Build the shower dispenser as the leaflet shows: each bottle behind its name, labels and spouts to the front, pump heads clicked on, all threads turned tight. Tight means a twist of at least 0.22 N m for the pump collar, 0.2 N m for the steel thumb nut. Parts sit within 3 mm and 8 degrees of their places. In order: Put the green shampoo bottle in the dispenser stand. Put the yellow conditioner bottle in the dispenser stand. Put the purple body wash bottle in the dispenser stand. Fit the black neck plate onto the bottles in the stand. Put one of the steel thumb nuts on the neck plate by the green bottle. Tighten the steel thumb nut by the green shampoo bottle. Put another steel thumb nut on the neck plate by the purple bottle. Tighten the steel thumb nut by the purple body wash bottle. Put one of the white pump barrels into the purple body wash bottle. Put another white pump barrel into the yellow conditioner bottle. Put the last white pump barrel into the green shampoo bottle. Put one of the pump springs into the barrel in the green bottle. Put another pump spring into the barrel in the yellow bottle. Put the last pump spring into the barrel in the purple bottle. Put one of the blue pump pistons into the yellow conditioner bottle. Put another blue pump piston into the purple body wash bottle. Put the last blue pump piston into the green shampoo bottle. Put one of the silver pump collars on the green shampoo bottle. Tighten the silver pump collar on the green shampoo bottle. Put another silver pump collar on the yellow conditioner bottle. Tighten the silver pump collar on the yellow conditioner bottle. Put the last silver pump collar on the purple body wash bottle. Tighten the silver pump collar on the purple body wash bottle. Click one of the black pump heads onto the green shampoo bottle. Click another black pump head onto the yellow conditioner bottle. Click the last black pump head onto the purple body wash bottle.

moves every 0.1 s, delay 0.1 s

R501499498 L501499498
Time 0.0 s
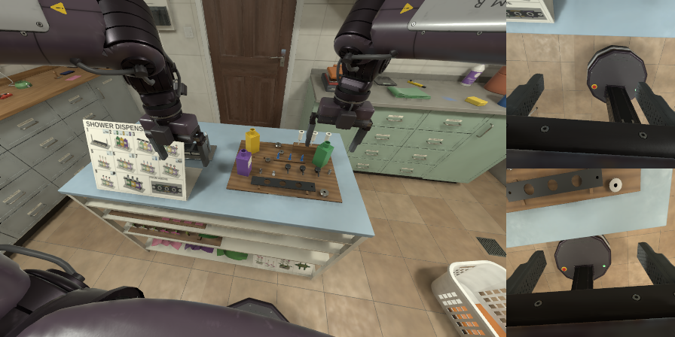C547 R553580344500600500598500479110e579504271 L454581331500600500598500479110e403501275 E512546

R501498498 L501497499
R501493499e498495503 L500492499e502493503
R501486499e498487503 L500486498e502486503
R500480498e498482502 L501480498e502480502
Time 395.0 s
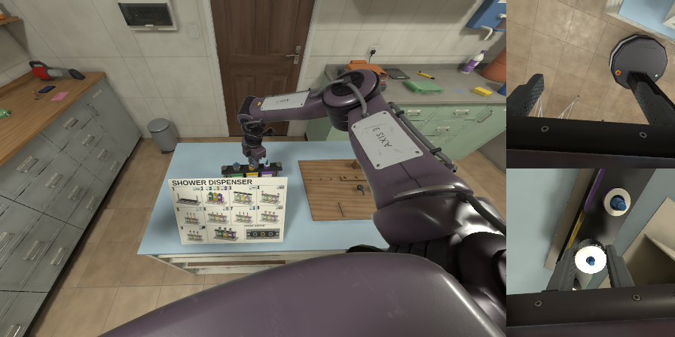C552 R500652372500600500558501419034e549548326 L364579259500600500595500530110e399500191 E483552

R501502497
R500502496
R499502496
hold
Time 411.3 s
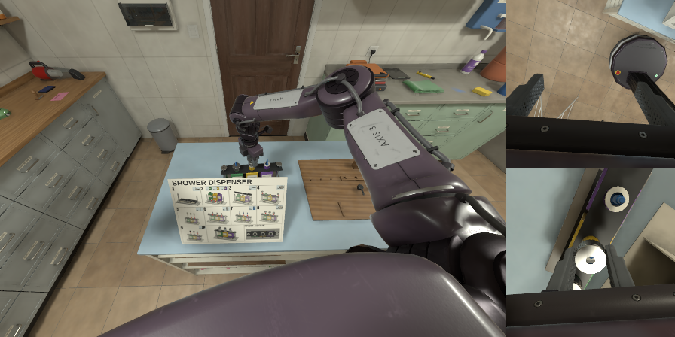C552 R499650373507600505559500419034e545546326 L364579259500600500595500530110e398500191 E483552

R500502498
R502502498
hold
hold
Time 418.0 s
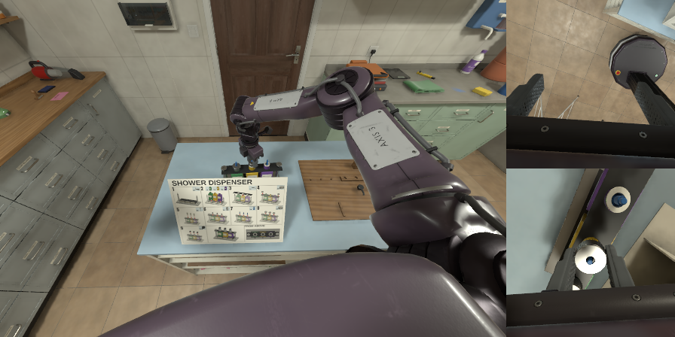C552 R499651372507600505559500419034e545546326 L364579259500600500595500530110e399500191 E483552

R501502499
R502502499
R502502499
R502502499
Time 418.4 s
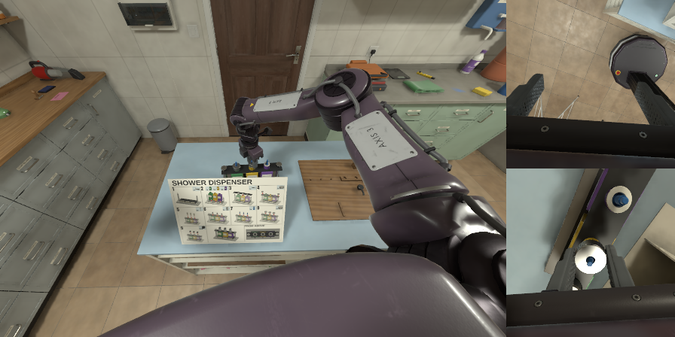C552 R499652373506600505559500419034e545547326 L364579259500600500595500530110e399500191 E483552

R502503499
hold
R502504499499500501500
R502503499
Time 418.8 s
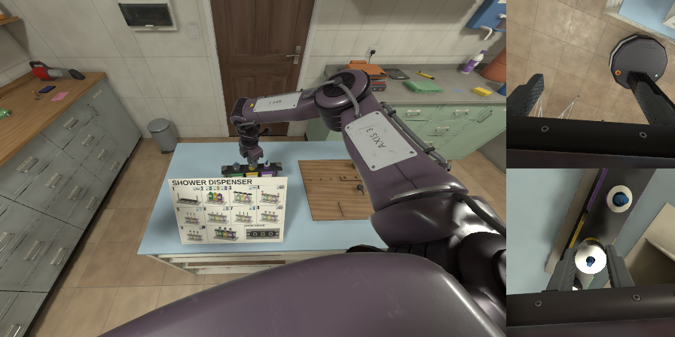C552 R498652373506600505559500419034e545548326 L364579259500600500595500530110e399500192 E483552

hold
hold
R502502498
R501499499500500500500
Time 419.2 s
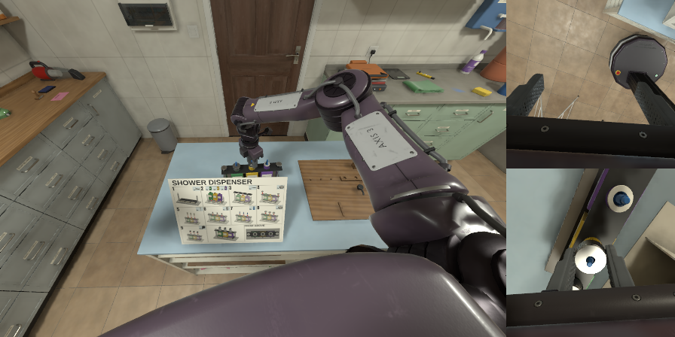C552 R498652373505600504559500419034e545548326 L364579259500600500595500530110e399500192 E483552

hold
hold
R502500499
hold
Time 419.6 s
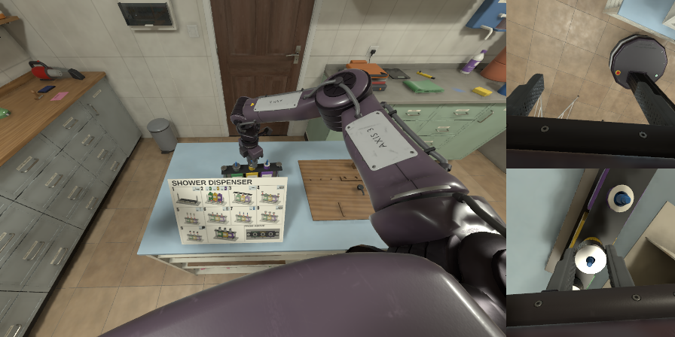C552 R498652373505600504559500419034e545547326 L364579259500600500595500530110e399500191 E483552

hold
R502502499
R502504499
R502505499
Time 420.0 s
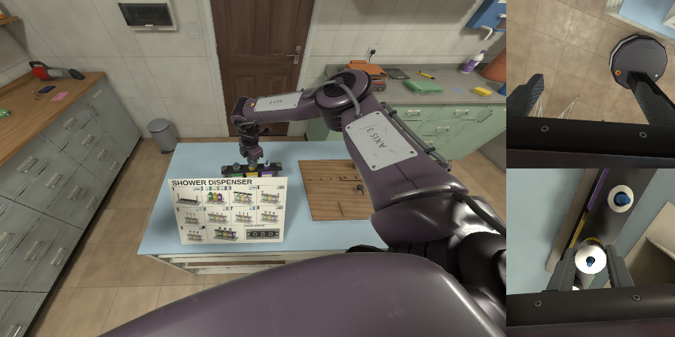C552 R498652373505600504559500419034e545548326 L364579259500600500595500530110e399500191 E483552

R502500499
hold
R501500500
hold
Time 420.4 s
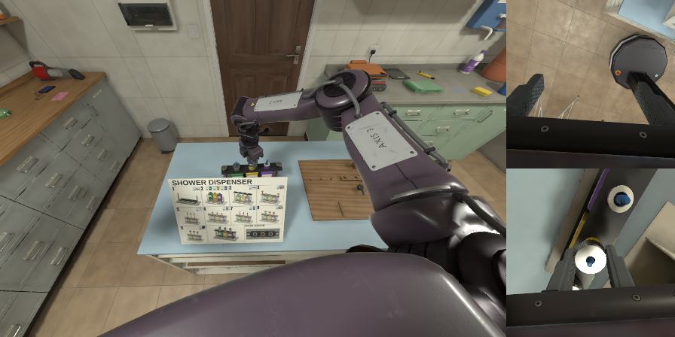C552 R498652373505600504559500419034e545548326 L364579259500600500595500530110e399500191 E483552

hold
hold
R502491498
R502482498
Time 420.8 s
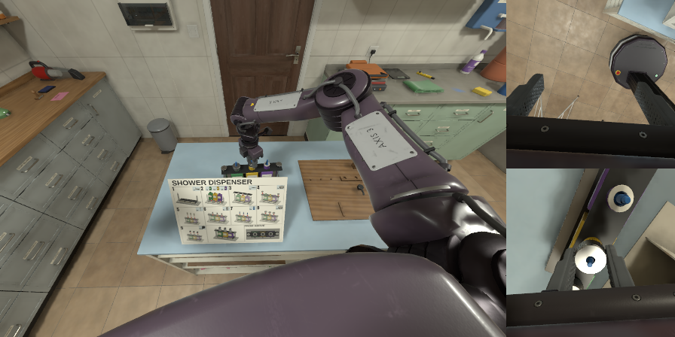C552 R498650373505600504559500419034e546547326 L364579259500600500595500530110e399500191 E483552

R503480500
R504483500
R503490500
hold
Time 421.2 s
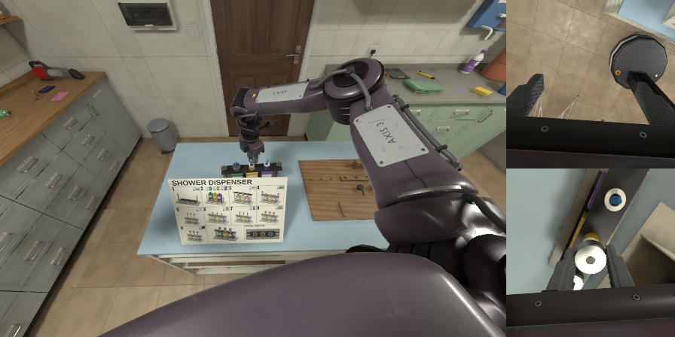C552 R499644373505600504559500419034e547543326 L364579259500600500595500530110e399500191 E483552

hold
hold
hold
R501499498
R500499497
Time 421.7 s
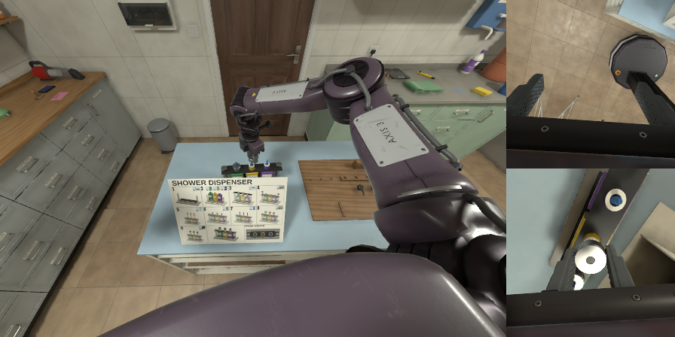C552 R499644373505600504559500419034e547543325 L364579259500600500595500530110e399500191 E483552

R499500497
R500503498
R501505499
R501505499
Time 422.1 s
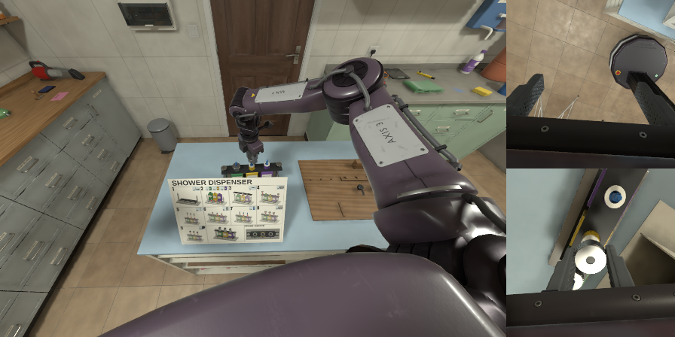C552 R498644372505600504559500419034e547543326 L364579259500600500595500530110e399500191 E483552

R501505499
R502505499
R502505499
R502505499
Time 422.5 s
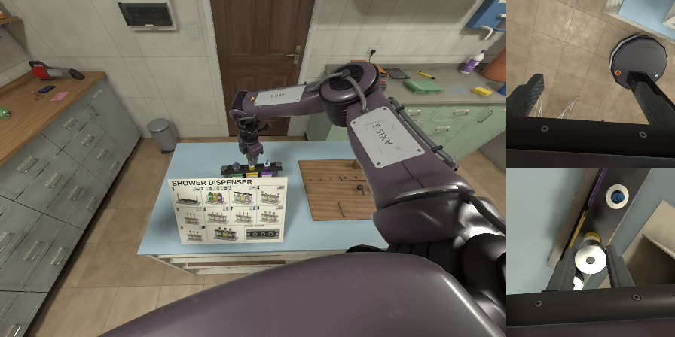C552 R498647372505600504559500419034e546545326 L364579259500600500595500530110e399500191 E483552

R502505498
R502504499
R501504499
R501505499
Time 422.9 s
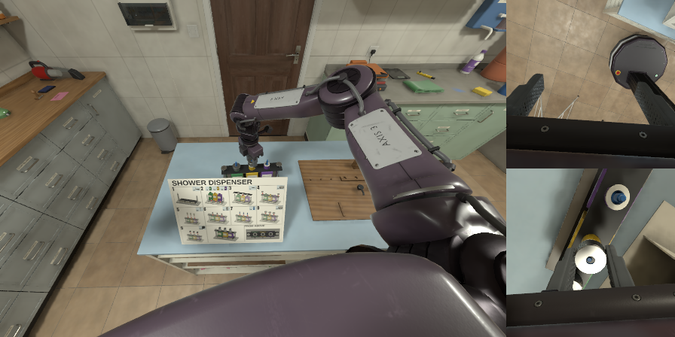C552 R498649372505600504559500419034e546546326 L364579259500600500595500530110e399500191 E483552

R502505499
R502505499
R501504499
R501502499
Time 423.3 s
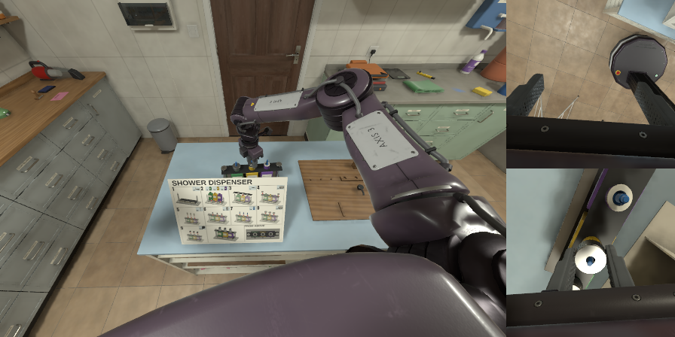C552 R498652372505600504559500419034e545547326 L364579259500600500595500530110e399500191 E483552

R502499499
hold
hold
hold
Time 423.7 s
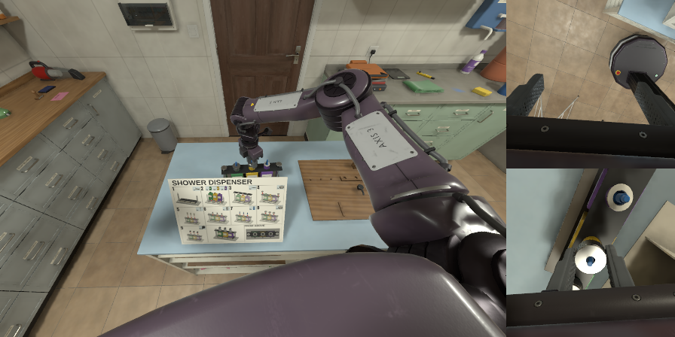C552 R498652373505600504559500419034e545548326 L364579259500600500595500530110e399500191 E483552

hold
hold
R502500499500504500500
R502500499500512500500
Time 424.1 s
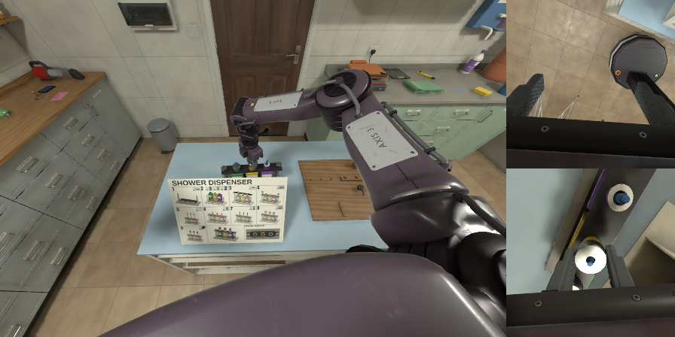C552 R498652373505600504559500419034e545547326 L364579259500600500595500530110e399500191 E483552

R501501499500517500500
R500501499500518500500
R501501499500518500500
R501501498500518500500
